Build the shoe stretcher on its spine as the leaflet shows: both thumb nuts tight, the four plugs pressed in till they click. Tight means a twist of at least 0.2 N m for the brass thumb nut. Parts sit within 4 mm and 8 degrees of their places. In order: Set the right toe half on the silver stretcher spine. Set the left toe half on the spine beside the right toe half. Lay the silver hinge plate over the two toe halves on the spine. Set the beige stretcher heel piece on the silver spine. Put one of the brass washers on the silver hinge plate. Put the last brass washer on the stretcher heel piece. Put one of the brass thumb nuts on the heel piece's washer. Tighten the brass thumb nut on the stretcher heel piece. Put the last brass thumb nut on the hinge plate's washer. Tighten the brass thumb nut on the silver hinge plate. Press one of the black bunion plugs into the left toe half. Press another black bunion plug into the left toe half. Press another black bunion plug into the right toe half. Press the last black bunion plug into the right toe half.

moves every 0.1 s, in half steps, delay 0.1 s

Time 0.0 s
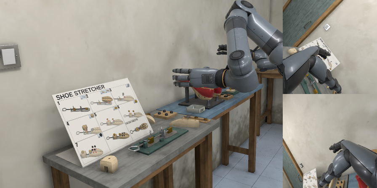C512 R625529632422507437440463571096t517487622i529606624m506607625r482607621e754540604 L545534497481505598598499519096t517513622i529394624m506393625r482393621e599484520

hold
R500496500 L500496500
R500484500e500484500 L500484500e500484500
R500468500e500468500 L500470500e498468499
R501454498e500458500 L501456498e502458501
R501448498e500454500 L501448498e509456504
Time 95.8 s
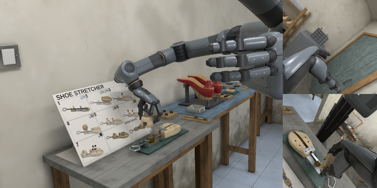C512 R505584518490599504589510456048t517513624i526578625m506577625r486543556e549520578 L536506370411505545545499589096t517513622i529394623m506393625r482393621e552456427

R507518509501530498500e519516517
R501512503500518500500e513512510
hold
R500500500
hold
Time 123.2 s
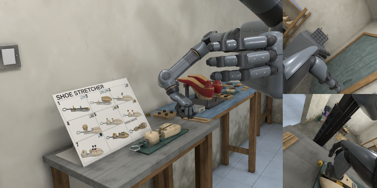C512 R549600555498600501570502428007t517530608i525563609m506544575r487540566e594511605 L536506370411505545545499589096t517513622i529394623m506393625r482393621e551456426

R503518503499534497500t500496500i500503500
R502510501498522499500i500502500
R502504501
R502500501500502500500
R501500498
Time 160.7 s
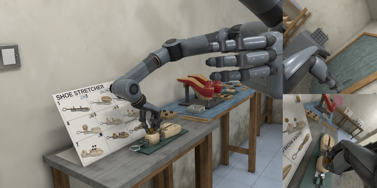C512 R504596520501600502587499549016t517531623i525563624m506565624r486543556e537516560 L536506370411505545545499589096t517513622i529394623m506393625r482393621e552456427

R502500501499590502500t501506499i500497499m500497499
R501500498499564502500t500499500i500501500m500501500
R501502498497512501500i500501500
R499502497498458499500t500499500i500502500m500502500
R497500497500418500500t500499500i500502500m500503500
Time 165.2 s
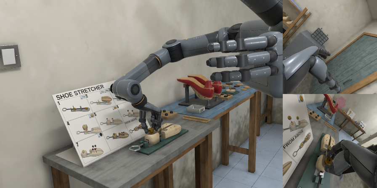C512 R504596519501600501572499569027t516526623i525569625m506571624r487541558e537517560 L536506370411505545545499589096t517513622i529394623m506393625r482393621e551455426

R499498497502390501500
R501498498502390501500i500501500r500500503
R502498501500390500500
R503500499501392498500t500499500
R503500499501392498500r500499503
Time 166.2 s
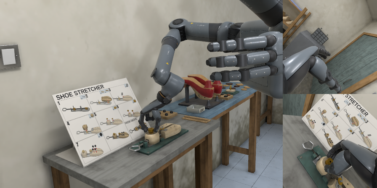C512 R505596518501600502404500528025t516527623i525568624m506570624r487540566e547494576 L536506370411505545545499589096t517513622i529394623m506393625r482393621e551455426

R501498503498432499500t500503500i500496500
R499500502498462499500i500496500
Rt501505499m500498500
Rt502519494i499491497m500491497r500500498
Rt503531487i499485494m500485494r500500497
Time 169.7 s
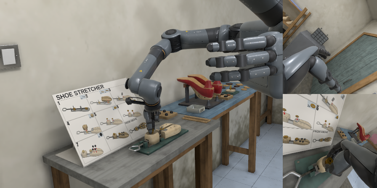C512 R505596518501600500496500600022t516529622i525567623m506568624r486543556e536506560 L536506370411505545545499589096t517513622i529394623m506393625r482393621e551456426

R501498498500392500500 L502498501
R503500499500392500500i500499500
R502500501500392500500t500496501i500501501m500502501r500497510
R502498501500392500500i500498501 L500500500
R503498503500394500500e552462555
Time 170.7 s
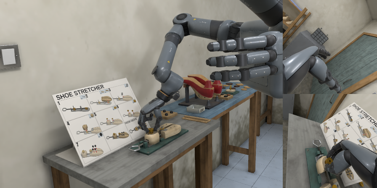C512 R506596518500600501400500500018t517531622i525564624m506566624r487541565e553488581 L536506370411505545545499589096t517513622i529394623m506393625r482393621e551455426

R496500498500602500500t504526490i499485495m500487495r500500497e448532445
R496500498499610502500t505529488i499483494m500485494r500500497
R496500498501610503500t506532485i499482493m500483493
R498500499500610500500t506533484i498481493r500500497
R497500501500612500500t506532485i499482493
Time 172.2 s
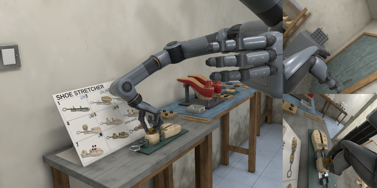C512 R505596520501600502599499512017t517531623i525564624m506565624r486543556e539519564 L536506370411505545545499589096t517513622i529394623m506393625r482393621e551455426

R502500501499510502500t500499500i500501500m500502500
R500500500497456501500t500499500i500502500m500502500
R499500497500420500500t500499500i500503500m500502500
R500500496502398501500t500498500i500503500m500503500
R500500496503390499500m500501500
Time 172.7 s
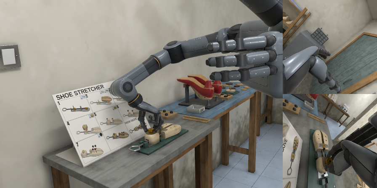C512 R504596519500600501594500534023t517528623i525567625m506568624r486543557e539519563 L536506370411505545545499589096t517513622i529394623m506393625r482393621e551455426

R499500497501388498500i500501500m500499500
R499498497500388500500
R501498498502390501500t500498500i500501500m500499500r500498504
R501500498502390501500m500501500r500499505
R501500498501390498500r500499505
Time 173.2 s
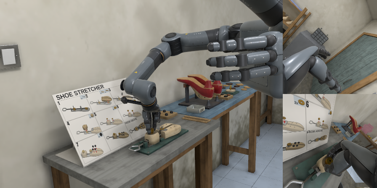C512 R504596519500600501517499599026t517526623i525569625m506568624r487541559e536510560 L536506370411505545545499589096t517513622i529394623m506393625r482393621e551455426

R503498499501392498500e514450528
R503498499500392500500r500499502
R503498499500392500500t500499501r500499503
R504500502500392500500t500501501i500498500m500498501r500499504
R504500502500392500500t500503501i500495500m500496501
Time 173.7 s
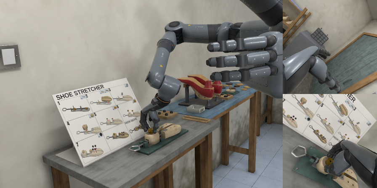C512 R505596518501600501423500564028t517525623i526569625m506569624r487540564e541497569 L536506370411505545545499589096t517513622i529394623m506393625r482393621e551455426

R504498502500396500500t500505500e552460555
R503498503500410500500t500505500i500495500m500495500
R501498503498430499500t500504499i500499500m500498499
R500500500498462499500t501514496i499493498m500492497r500500498
R500500500t503526490i499487495m500487494r500500497
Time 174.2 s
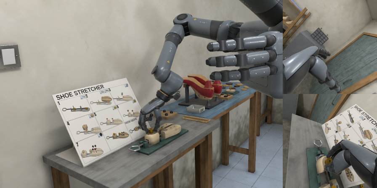C512 R506596518500600501401500487020t517529624i525565625m506566625r487540567e553488582 L536506370411505545545499589096t517513622i529394623m506393625r482393621e551456426

Rt502527489i499486495m500486494
Rt501519494i499491497m500490496r500500497
Rt501518494i499491497r500500497
hold
R497498501t501518494i499492497r500500497
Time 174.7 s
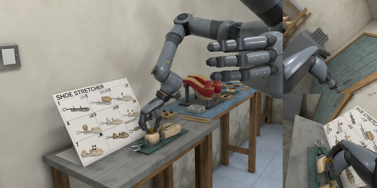C512 R506596518500600501401501486017t517531623i525563624m506565624r487540562e554488582 L536506370411505545545499589096t517513622i529394623m506393625r482393621e551456426

Rt501517494m500491496
Rt501516495i499492498r500500497
Rr500501497
Rt501517494
hold
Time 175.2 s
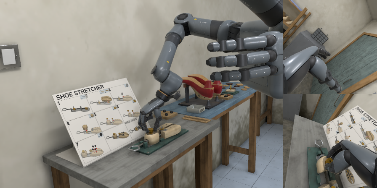C512 R506596518500600501401501486017t517531623i525563624m506565624r487541558e554488582 L536506370411505545545499589096t517513622i529394623m506393625r482393621e551456426

R500498500500514500500r500501499
R500498500500540500500
R498498499500570500500
R498498499500592500500t501518494i499492497r500501500e451526451
R498500499502604501500t502521493i499490497m500489496
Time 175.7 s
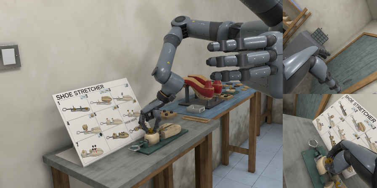C512 R505596518501600500403501525017t517531623i525563624m506565624r487542557e550491579 L536506370411505545545499589096t517513622i529394623m506393625r482393621e551456426

R498500499502610501500t503524491i499489496m500488495
R498498499500610500500t504526490i499489496m500487495
R498498499500608500500t504527490i499487496m500485494
R500500500500610500500
R500500500500610500500
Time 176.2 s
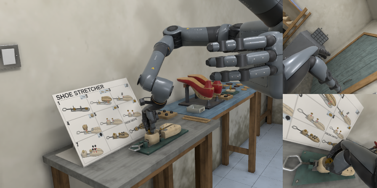C512 R504596519500600501471499596016t516531623i525563624m506565624r486543557e538502565 L536506370411505545545499589096t517513622i529394623m506393625r482393621e551456426

R499500502500608500500t504524491i499488496m500486495
R501500503500608500500t503522492i499489496
R501500503500608500500t503520493i499490496m500487495
R501500503499608502500t503519494i499490497
R502500501499608502500t503518494i499491497m500488496
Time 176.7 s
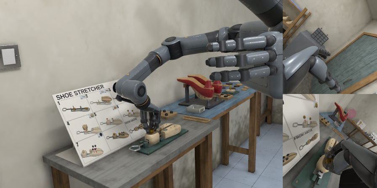C512 R504596519501600501568498573016t516531623i525563624m506565625r486543557e536514559 L536506370411505545545499589096t517513622i529394623m506393625r482393621e551456426

R502500501499608502500m500489496
R502500501499598502500t501509497i500495498m500494498
R502500501500582500500t499500500i500499500m500501500
R502498501500540500500t499499500i500501500
R500500500500482500500t500499500i500502500m500502500
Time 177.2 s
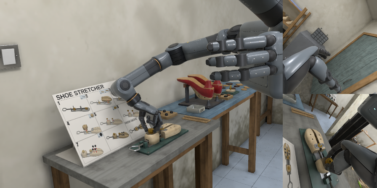C512 R505596520501600501600499494019t517529623i525564624m506566625r486543557e541522567 L536506370411505545545499589096t517513622i529394623m506393625r482393621e551456426

R499500497500436500500t500499500i500503500m500502500e480480470
R499500497500406500500t500498500i500503500m500503500
R499500497500392500500t499497500i500503500m500503500
R499500497500388500500i500503500
R501498498503388499500t500497500i500501500r500500501
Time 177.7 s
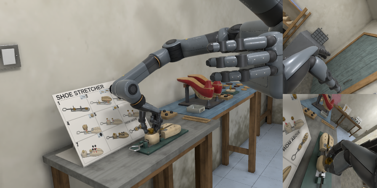C512 R504597519500600500579500562026t517526623i525568624m506570625r486543557e537517561 L536506370411505545545499589096t517513622i529394623m506393625r482393621e551456426

R501498498503390499500r500499505
R501498498502390501500i500501500m500499500r500498506
R501498498502390501500i500501500r500498507
R503498499500390500500r500499505
R503500499501392498500r500500504
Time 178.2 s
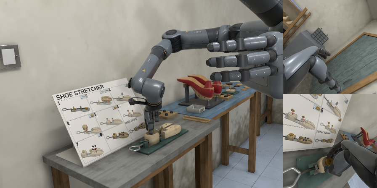C512 R504596518500600501485499599029t517524623i526570625m506570625r487540564e537506561 L536506370411505545545499589096t517513622i529394623m506393625r482393621e551456426

R503500499501392498500r500500502
R502498501500392500500e535452550
R504498502500392500500t500505500i500496500m500494499
R504498502500392500500
R503500503498402499500i500496500m500494500
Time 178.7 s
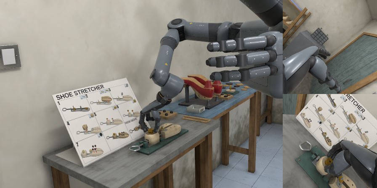C512 R505596518501600502407500537025t517526623i525568625m506567625r487540566e545494574 L536506370411505545545499589096t517513622i529394623m506393625r482393621e551455426

R501500503498420499500t500504500i500495500m500501500
Rt501500500i500501500m500499500
R498500499500518500500t501514496i500494498m500492497r500500499
R498500499500566500500t503527490i499487496m500485494r500500497e466516468
R497500497499594502500t502527490i499487496
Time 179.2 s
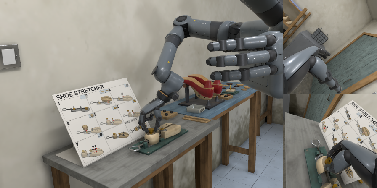C512 R506596518501600501400501507019t517529623i525565624m506565625r487540566e553490582 L536506370411505545545499589096t517513622i529394623m506393625r482393621e551455426

R496500498499606502500t503528489i499487496m500485493r500500497
R496500498500610500500t504530487i499487495m500484492r500500497
R498500499500612500500
R498500499500612500500t505529488i499488496m500485493r500500497
R497500501500612500500t504527489r500500497e474542454
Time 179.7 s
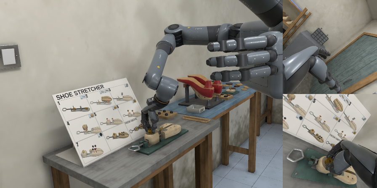C512 R505596518500600501451500587016t516531623i525563624m506565624r487540561e540500568 L536506370411505545545499589096t517513622i529394623m506393625r482393621e551456426

R497500501500612500500t504525490i499489496m500485494
R499500502500610500500t504524491m500486494r500501498
R499500502500610500500t504523491i499490496r500501498
R500500504500610500500t504522492i499490497m500487494
R500500504500610500500r500501499
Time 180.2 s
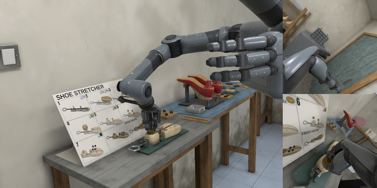C512 R504596519501600501551499586017t516531623i525564624m506565624r487541558e536512559 L536506370411505545545499589096t517513622i529394623m506393625r482393621e551456426

R501500503500610500500t503523491
R503500503499608502500t503524491m500487494r500501499
R503498503499598502500t501512497i500494499m500493498
R503498503500582500500t499500500i500499500m500499500r500499500
R501498503500540500500t500499500i500501500m500501500
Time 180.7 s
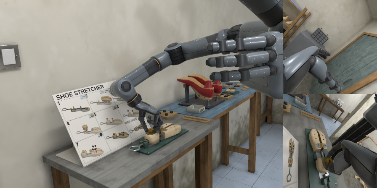C512 R505596519501600501600499505018t516530623i525564624m506565624r486543556e540521565 L536506370411505545545499589096t517513622i529394623m506393625r482393621e551456426

R500500500499482502500t501499500i500502500m500502500
R498500499499436502500t501499500i500503500m500502500
R499500497500406500500t500498500i500503500m500503500
R500500496501394498500t500497500i500503500
R500500496501388498500
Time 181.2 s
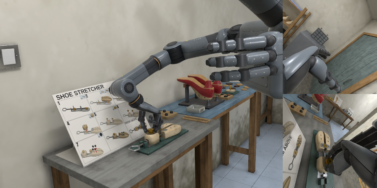C512 R504597520500600501590500544024t517527623i525567624m506568625r487541557e539520563 L536506370411505545545499589096t517513622i529394623m506393625r482393621e551456426

R501500498502388501500t500498500r500500503
R501500498502390501500r500499505
R501498498500390500500t500499500r500500507
R501498498501392498500i500501500r500499506
R503500499503392499500r500500505e511450524
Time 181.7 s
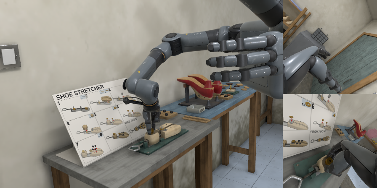C512 R504596519500600500506500600028t517525623i525569624m506569625r487541563e537510561 L536506370411505545545499589096t517513622i529394623m506393625r482393621e551456426

R503500499500392500500
R503498499500392500500
R504498500500392500500
R504498502500392500500t500505500i500496500m500495500
R502500501500392500500
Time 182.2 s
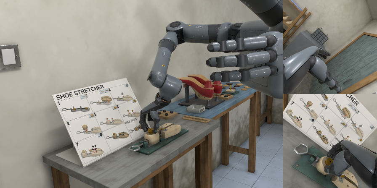C512 R505596518500600501417500556028t517524623i526569624m506569625r487541566e543497571 L536506370411505545545499589096t517513622i529394623m506393625r482393621e551455426

R502500501500402500500i500496500m500495500e550462550
R501498503498418499500t500504500i500496500m500500499
R502498501498446499500t500498500i500496500m500500499
R500498500500478500500t500507498i500498499m500495498
R499500502500496500500t502522493i499491497m500488496r500500498
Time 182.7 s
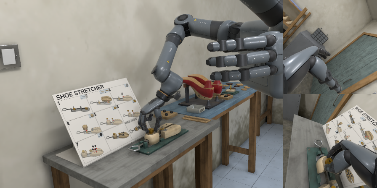C512 R506596518500600501401500486021t517528624i525565625m506566624r487541566e554489583 L536506370411505545545499589096t517513622i529394623m506393625r482393621e551456426

Rt503528490i499488496m500486495r500500497
Ri499488496m500487495
R497500501500516500500i499488496m500486495r500500497
R498500499500542500500t502524491r500500497
R498500499500570500500t502523492i499490497m500487495
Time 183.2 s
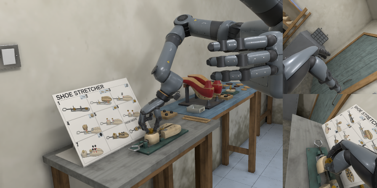C512 R506596518500600501400500495016t517531623i525563624m506564624r487541563e554489583 L536506370411505545545499589096t517513622i529394623m506393625r482393621e551455426

R498502499500592500500r500500497
R498502499500606500500t502524491i499489497m500486495e445534440
R498500499500610500500t502525490i499489496m500486494r500501497
R498500499500610500500
R500502500500610500500t503523491m500486494r500501498
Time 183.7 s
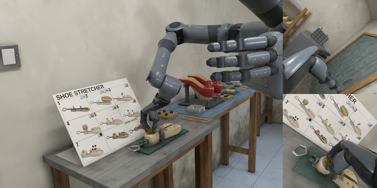C512 R505596518500600501435500576016t516531623i525563624m506565625r487541559e542498571 L536506370411505545545499589096t517513622i529394623m506393625r482393621e552456427

R499502502500608500500t503522492i499491497m500487495r500501498
R499500502500608500500
R499500502500608500500r500501499
R501502503499608502500
R502502501499608502500e497520488
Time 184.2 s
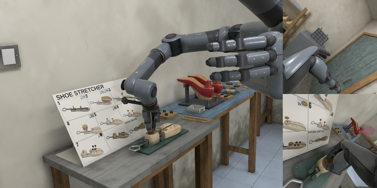C512 R504596519501600501533499594016t516531623i525563624m506565625r486543556e536511560 L536506370411505545545499589096t517513622i529394623m506393625r482393621e552456427

R502500501499610502500
R502500501499608502500
R501500503497608501500
R501502503497600501500t501512497i500495499m500493498
R502500501500580500500t499500500i500499500m500499500
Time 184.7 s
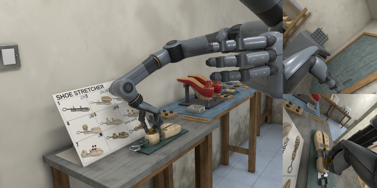C512 R505596520501600501598499520017t517531623i525563624m506565625r486543556e538518562 L536506370411505545545499589096t517513622i529394623m506393625r482393621e551456426

R500500500t500499500i500501500m500501500
R498502499499482502500t500499500i500502500m500502500
R499502497499436502500t501499500i500503500m500502500
R497500497500406500500t500498500i500503500m500503500
R499500497503394499500t500497500i500503500m500503500
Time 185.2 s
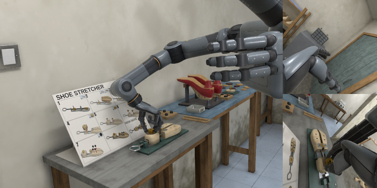C512 R505597520500600500597500525023t517527624i525566624m506567625r486543556e539519564 L536506370411505545545499589096t517513622i529394623m506393625r482393621e551456426

R499498497502390501500i500502500
R499498497502388501500r500499502
R501498498503390499500t500499500r500499505
R501500498501390498500t500499500r500497507e498452504
R501500498500390500500r500498507
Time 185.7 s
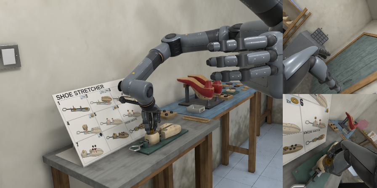C512 R504597519501600501527499596028t516525623i526569624m506570625r487542559e536511559 L536506370411505545545499589096t517513622i529394623m506393625r482393621e551456426

R503498499502392501500r500499505
R503498499502392501500i500501500r500500503
R503498499501392498500r500500502
R504500502501392498500
R504500502500392500500t500505500i500496500m500494499
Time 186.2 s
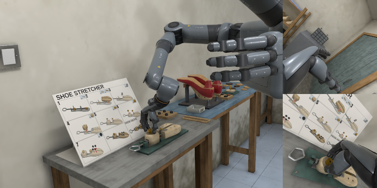C512 R505597518501600501430500572029t516524623i526570624m506570625r487540566e540498567 L536506370411505545545499589096t517513622i529394623m506393625r482393621e551456426

R504498502498392499500
R503498503498402499500e550464550
R501500503500420500500t500504500i500496500m500501500
R500500500500462500500t500499500i500496500m500501500
R498500499498518499500t501507498i500498499m500497499
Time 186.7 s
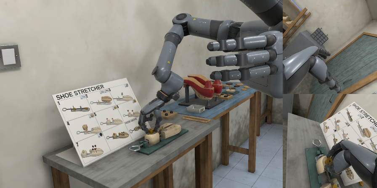C512 R506597518500600502400500493021t517528624i525565625m506566625r487540566e552488580 L536506370411505545545499589096t517513622i529394623m506393625r482393621e551455426

R496500500498564499500t502522493i499491497m500489496r500501498
R496502500500594500500t504533486i499486495m500483493r500500497
R496500498499608502500t505536483i499483494m500482492
R496500498501612503500t505534484r500500497
R497500501502612501500m500481492r500500497e458540441
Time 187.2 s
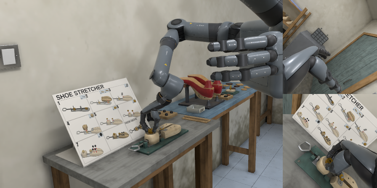C512 R505597518500600500420500561016t517532623i525563624m506565624r487540564e544494573 L536506370411505545545499589096t517513622i529394623m506393625r482393621e551455426

R497500501500610500500t504531486i499485495m500482492
R497500501500610500500t504529488i499486495m500483493r500500497
R499500502500610500500t503526490i499487496m500484494
R499500502500610500500t503524491i499488496m500485494r500501497
R501500503500610500500t503522492i499490497m500486495
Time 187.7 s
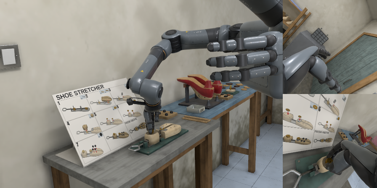C512 R504597519500600501513499599016t516532623i525563624m506566625r487540559e536506560 L536506370411505545545499589096t517513622i529394623m506393625r482393621e551456426

R501500503499608502500t503521492i499491497m500487495r500501498
R501500503499608502500t503520493m500488495r500501499
R501500503499608502500i499491497r500501499
R501500503499608502500r500501499
R502500501499598502500t501511497i500495499m500494498
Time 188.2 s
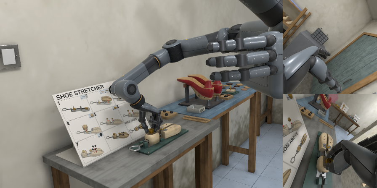C512 R504597520500600502592499539017t517531623i525564624m506565624r487542557e537517561 L536506370411505545545499589096t517513622i529394623m506393625r482393621e551456426

R502500501500582500500t500501500i500500501m500500501r500499500
R502500501498554499500t500499500i500501500m500501500r500499501
R500500500497524501500t500499500i500502500m500502500
Rt500499499i500502499m500502499
Rt500498500i500503500m500502500
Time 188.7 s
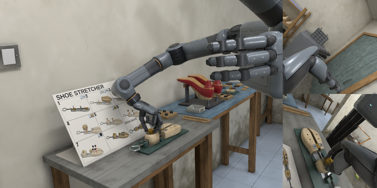C512 R505597520501600501599500487021t516529623i525566625m506568625r487541557e542522568 L536506370411505545545499589096t517513622i529394623m506393625r482393621e551456426

Rt500497500i500504500m500503500
Rm500502500
Rt500497500i500501500m500501500r500499503
Rm500499500r500499505
Rr500499506
Rr500500506
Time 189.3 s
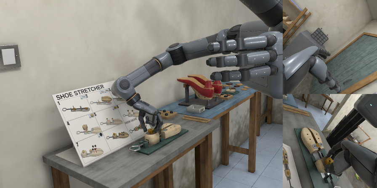C512 R505597520500600501599500487028t516525623i526569624m506570625r487541560e542522568 L536506370411505545545499589096t517513622i529394623m506393625r482393621e551456426

Ri500501500
R502500501r500500503
hold
hold
hold
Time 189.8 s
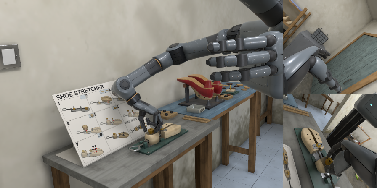C512 R505597520500600501599500488028t516525623i526570624m506570625r487540566e542522568 L536506370411505545545499589096t517513622i529394623m506393625r482393621e551456426

R501500498502474501500
R501500498502446501500
R499500497501424498500
R497500497501408498500e477472462
R499500497500402500500
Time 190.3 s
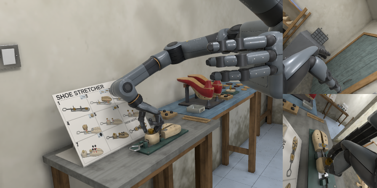C512 R505597520501600501595499531028t516525623i526570624m506570625r487540567e539520564 L536506370411505545545499589096t517513622i529394623m506393625r482393621e551456426

R499498497500400500500
R501498498502400501500
R502500496502400501500
R502500496501400498500
R501498498501400498500
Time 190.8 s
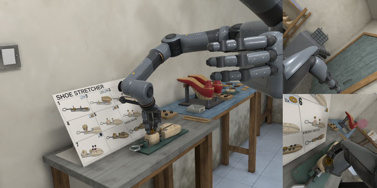C512 R505597519500600501529499596028t516525623i526570624m506570625r487540567e536511559 L536506370411505545545499589096t517513622i529394623m506393625r482393621e551456426

R501498498500400500500
R503500499500404500500t501502500i500498500m500497499
R503500499500418500500t501507500i499492500m500491499
R502498501500438500500t500511500i499489500m500489500
R500498500500466500500t500502500i500500499m500499500
